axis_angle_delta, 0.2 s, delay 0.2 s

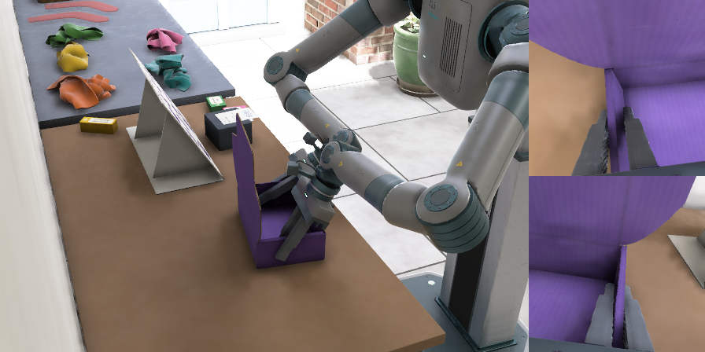R 555 -79 32, 87 -8 -49, -8 -100 1, 9. L 571 151 38, 51 -4 -86, -5 -100 2, 19. Base. Camera 937 1271 959, -24 -82 -52, -96 29 -1

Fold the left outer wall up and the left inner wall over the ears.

right position: -0.3 0.2 -0.1; rotation: 0.24 0.25 0.94 2.2; gripper: 0.4
left position: 1.8 0.4 -0.4; rotation: -0.02 -1.00 0.02 20.0; gripper: 0.8
base: 0.0 0.0 0.0
